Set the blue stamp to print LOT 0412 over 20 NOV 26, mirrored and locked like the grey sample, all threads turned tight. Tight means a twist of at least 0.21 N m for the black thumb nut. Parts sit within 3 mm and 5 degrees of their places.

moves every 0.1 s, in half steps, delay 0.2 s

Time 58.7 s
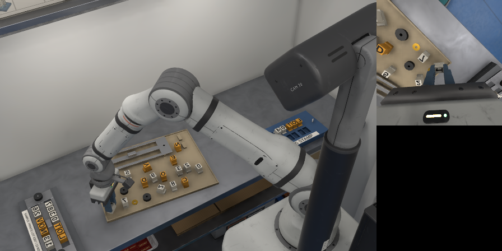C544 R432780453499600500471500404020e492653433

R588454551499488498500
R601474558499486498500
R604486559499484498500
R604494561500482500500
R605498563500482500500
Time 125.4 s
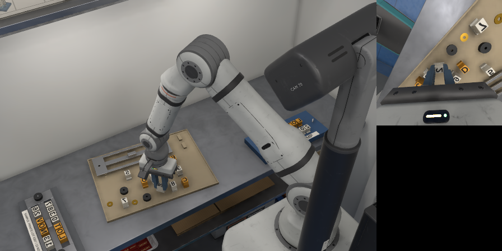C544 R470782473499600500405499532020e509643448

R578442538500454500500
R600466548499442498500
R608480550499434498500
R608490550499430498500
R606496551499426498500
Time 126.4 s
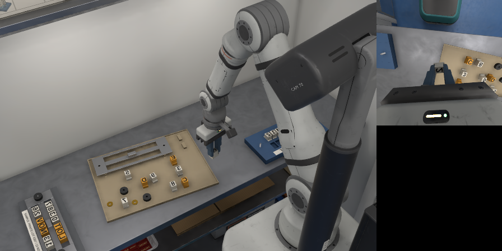C544 R519768496500600499433499425020e542628458

R603502549502426499500
R605502549500424500500
R607502553500424500500
R608506555502428499500
R610510554502434499500
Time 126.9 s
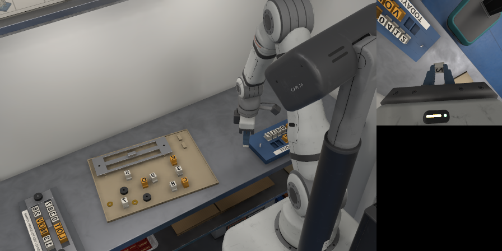C544 R548768509500600500498500400020e558629466

R604522550502440499500
R592536545500448500500
R566546533499464498500
R532550516501480497500
R507542506502492499500
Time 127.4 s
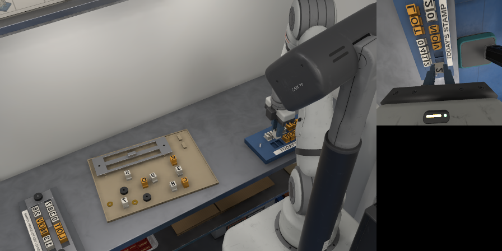C544 R573775521500600500547500412020e573636476

R500528500
R500514500
hold
hold
R500500500
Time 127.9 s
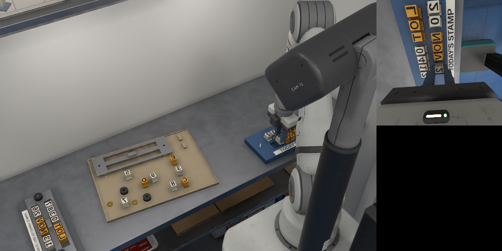C544 R574782522500600500550500413020e573641480

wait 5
R499504498
R499510498
R500512500
R501514502
R500516500
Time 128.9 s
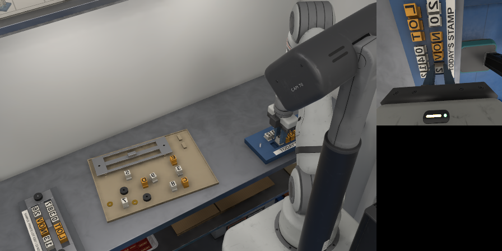C544 R574783522500600501550500413020e573642481

hold
hold
R500502500500500500512
hold
hold
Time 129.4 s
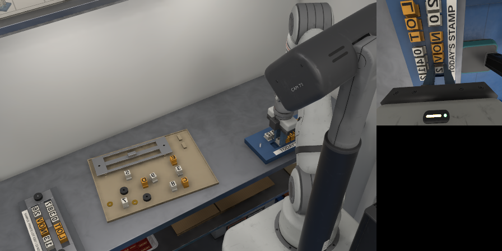C544 R574785522500600501550500413020e573643483

hold
R502496499
R502480499
R495462498
R468448489
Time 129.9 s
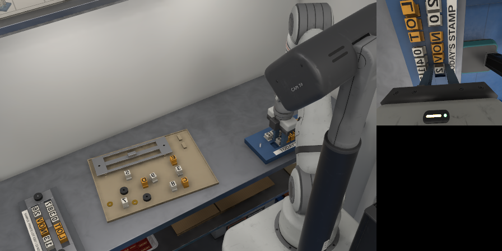C544 R574785522500600500550500413032e573642482

R437444479
R408456470
R392474463
R384488462
R382496461
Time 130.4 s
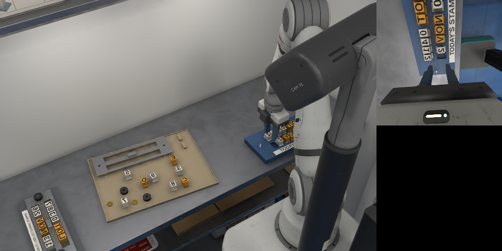C544 R558773517500600501550501413032e562633471

R382498461500498500500
R382500461
R382500461
R382500461
R382500461499498503500
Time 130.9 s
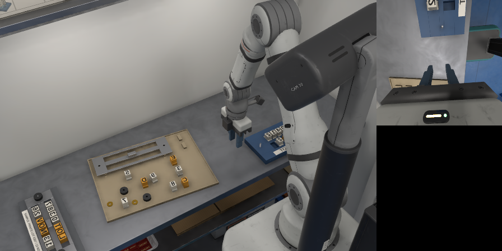C544 R526772506501600501551500414032e543632465

R382500461
R382502461
R380502462
R382504461
R384510460501498502500
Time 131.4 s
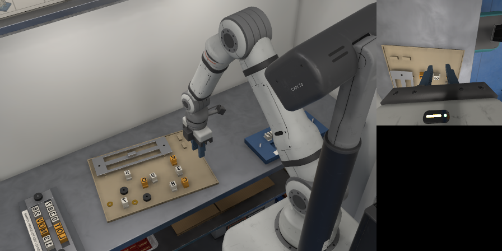C544 R494772496500600500551500414032e525636458

R390518464
R400526468
R432534477
R463538487
R485530496
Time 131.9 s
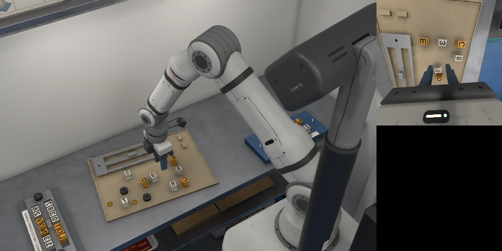C544 R465776486500600501552501415032e509645453

R496518500
R500508500
hold
hold
hold
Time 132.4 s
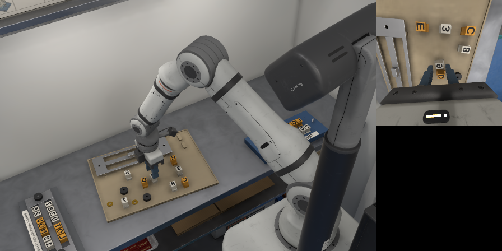C544 R462782485499600501552501415032e506648454

hold
R502514499
R502526499
R500526500
R500518500
R502510499
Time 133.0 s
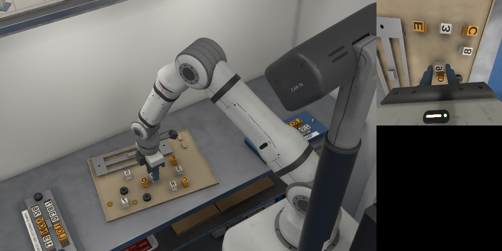C544 R462786485500600501552501415032e505651455

hold
R500500500
hold
R500500500498500501468
hold
R500500500500500500500
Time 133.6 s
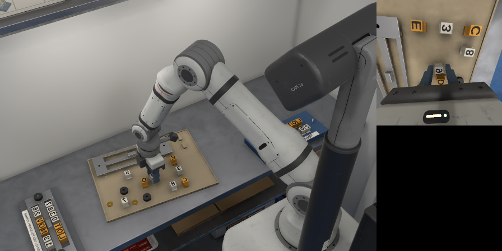C544 R462788485499600500552501415032e504652456

hold
hold
hold
R500496500
R500480500
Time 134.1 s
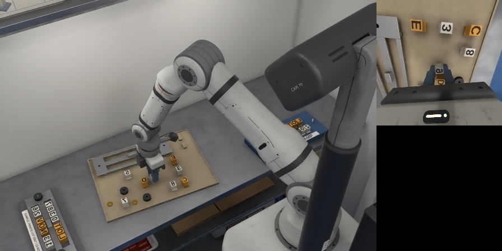C544 R462788485499600500552500415020e504652456

R503462501500502500500
R515440504500514500500
R531424510500532500500
R560432520500552500500
R586452528499566498500
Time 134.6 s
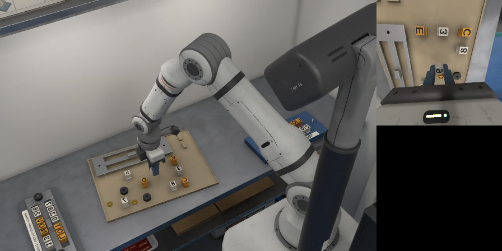C544 R465776486499600500542501409020e511643453

R594472530499572498500
R594484530500572500500
R589492529502572499500
R586496528501574497500
R582498528499574498500
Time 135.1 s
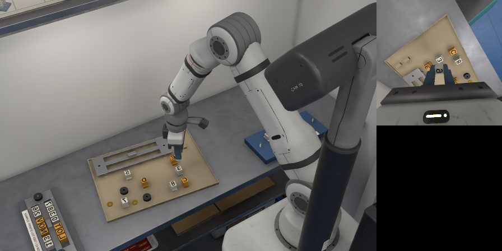C544 R490768494499600501477500403020e526633455

R581500526500574500500
R578500525500574500500
R577500523499574498500
R578500525499572498500
R578500525501572497500
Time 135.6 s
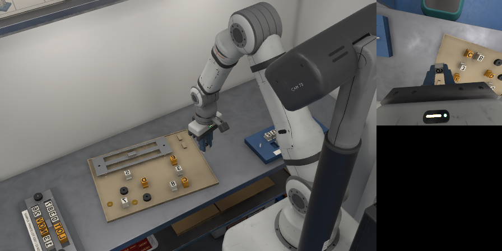C544 R511768501500600500419500441020e538631460

R578500525502574499500
R576498526502574499500
R579498527500574500500
R581500526500572500500
R585502526499572498500
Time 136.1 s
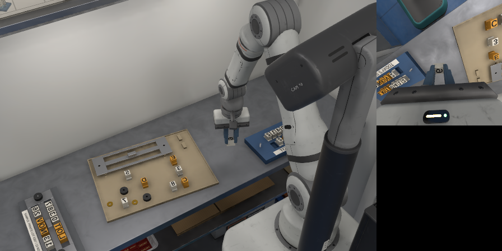C544 R533768508500600500400500507020e550629464

R589504529499574498500
R594508530500574500500
R597514531502572499500
R592528530501566497500
R578542525499556498500
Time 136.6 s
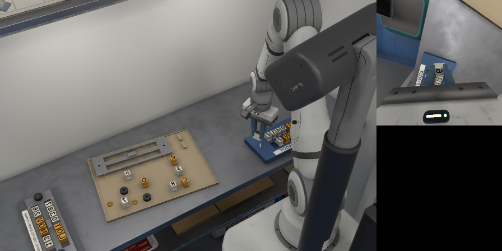C544 R558770516499600500428500569020e564631470

R547548515500534500500
R516546506502514499500
R500532500
R499518498
R502508499
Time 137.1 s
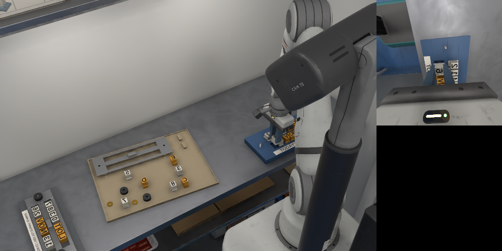C544 R569781519500600500451500587020e570638478

hold
hold
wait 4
R499502498
R499506498
R499510498
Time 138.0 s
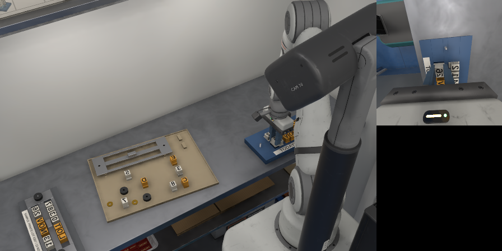C544 R569782519500600500450500587020e570640480

R500512500
R500514500
R500512500
R500508500
hold
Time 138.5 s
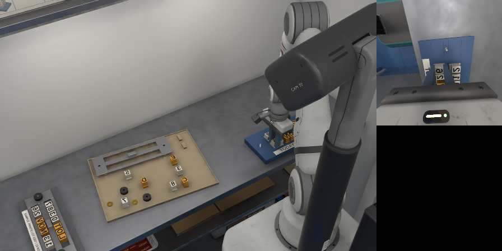C544 R569785519500600500450500587020e570642482

hold
R500502500500500500512
hold
hold
hold
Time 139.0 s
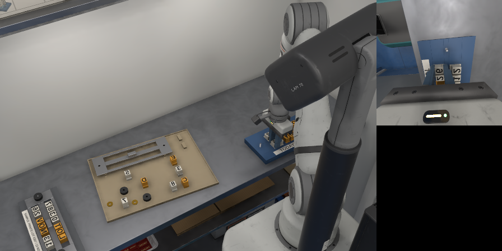C544 R569786519500600500450500587020e570642482

R500486500
R500464500
R499460498
hold
R500496500
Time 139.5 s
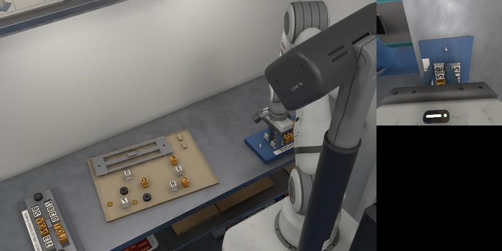C544 R569781519500600500450500587032e570639478

hold
hold
R493484499500500500540
R480470501500500500540
R450468497500502500540
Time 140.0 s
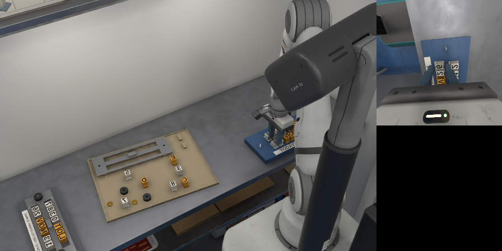C544 R569780519500600500450500587032e570637477

R420472496500502500540
R398480495500502500540
R387486494500504500540
R381492492500504500535
R381498492501504502500
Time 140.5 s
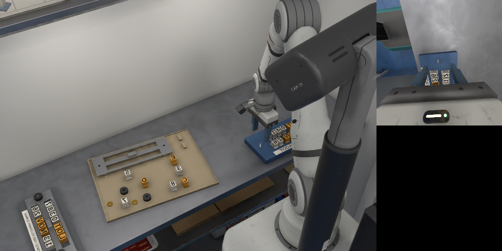C544 R549772518500600500452500588067e557634472

R382500494
R384500493498504501500
R382500494
R381500492501504502500
R383500491501504502500
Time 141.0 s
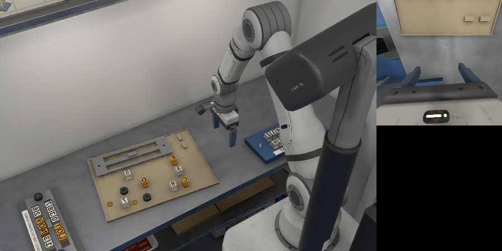C544 R517772516500600499455501589097e539638469

R384500493501504502500
R382500494500504500500
R382500494500504500500
R382500494501504502500
R384502493
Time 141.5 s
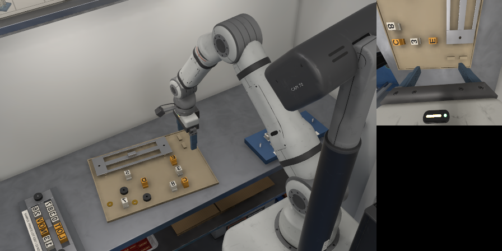C544 R484772515500600500458500591097e522645467

R384506493501504502500
R384512493
R393520493
R406528494498502501500
R438536496
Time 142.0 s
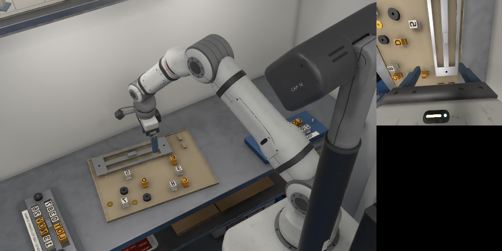C544 R452774513500600500461500592097e506660465

R469538499501502502500
R488528499
R497516499
R500506500
hold
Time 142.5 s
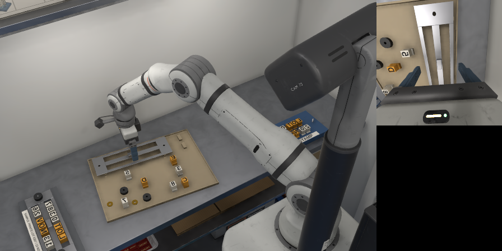C544 R441782512500600500463500593097e500670466

hold
hold
hold
R502516499
R502532499
R500534500
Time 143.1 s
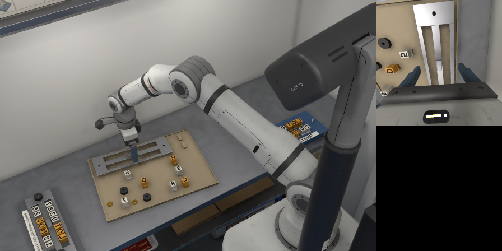C544 R441784512499600500463500593097e500671466

R500524500
R500512500
hold
hold
R502498499
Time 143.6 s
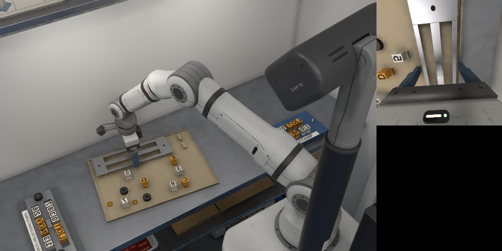C544 R441790512499600500463500593097e498674467

R502498499501500502460
R500498500501500502460
R500500500498500501460
R500500500500500500460
R502500499500500500490
R502500499500500500490
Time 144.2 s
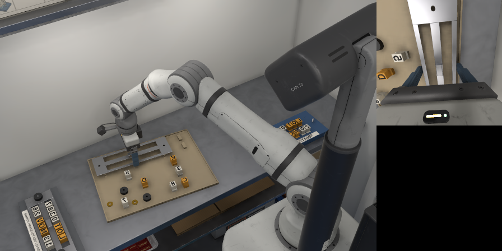C544 R441789512498600500463500593086e499674467

R500498500500500500490
R500484500
R501466502
R507438501
R519420502
R547426506500498500500
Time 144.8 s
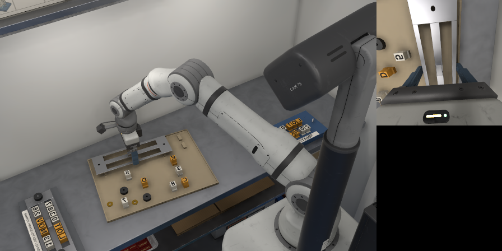C544 R441785512499600499463500593086e500669466

R576444510
R591464514499498498500
R595476514
R597486514500498500500
R598490515500498500500
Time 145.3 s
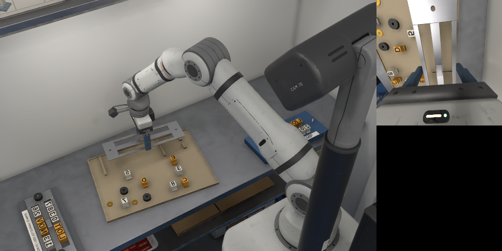C544 R458771515499600499461500592086e513653466

R600494514499498498500
R599496513501496497500
R597496514
R600494514500498500500
R600496514
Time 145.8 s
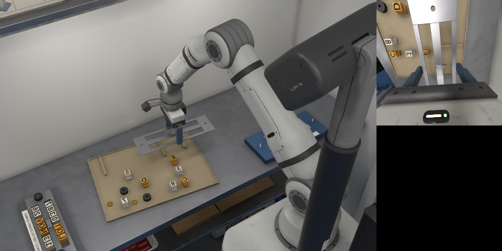C544 R485770519499600500458500591086e526643468

R598496515499498498500
R597496514499496498500
R597496514
R599496513500498500500
R598496515
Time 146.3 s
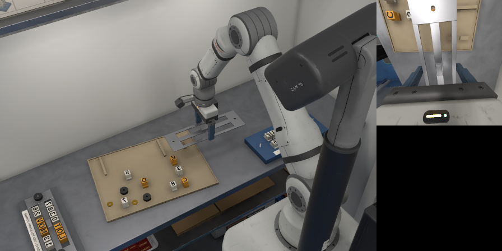C544 R512769523499600500456500590086e541638471

R598496515501498497500
R599498513501496497500
R599498513
R598496515500498500500
R598496515500498500500
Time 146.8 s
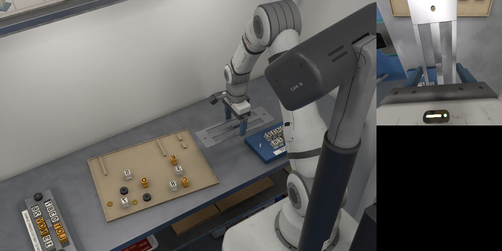C544 R539769527500600500454500589086e555636474

R597500514500498500500
R597504514
R597508514499498498500
R593518513
R583526511
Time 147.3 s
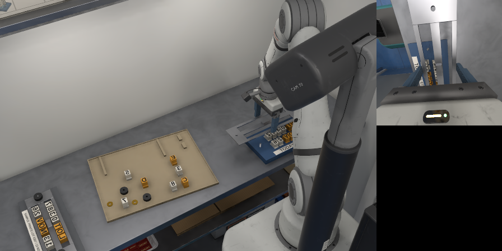C544 R566770531500600500452500588086e570637477

R557534508502498499500
R531536505
R510528502
R503516501
R500504500
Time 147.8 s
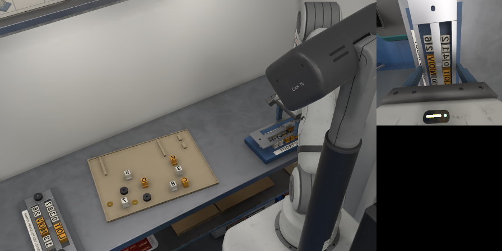C544 R582779533500600500450500587086e578643483

hold
hold
hold
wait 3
R502500499499500503500
R502502499
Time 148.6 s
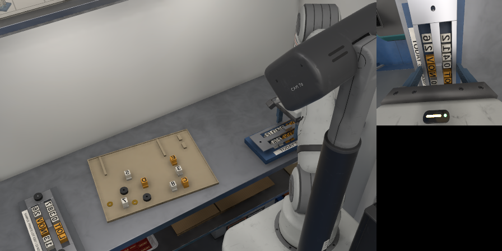C544 R582781533501600500450500587086e578644483

R500502500501502502500
R500502500
R499504498
R500504500
R500502500
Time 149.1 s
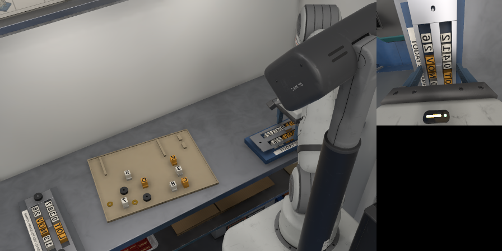C544 R582783533499600500451499587086e579645484

R500502500
hold
hold
hold
R499502498
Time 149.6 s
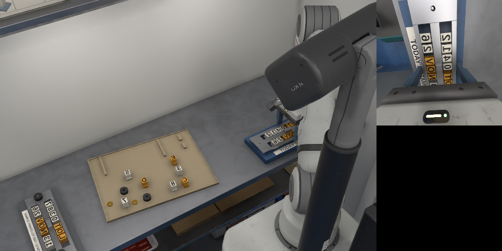C544 R582784533499600500451499587086e579646485

R500508500
R500510500
R500506500
R501502497
R499500498
R500500500
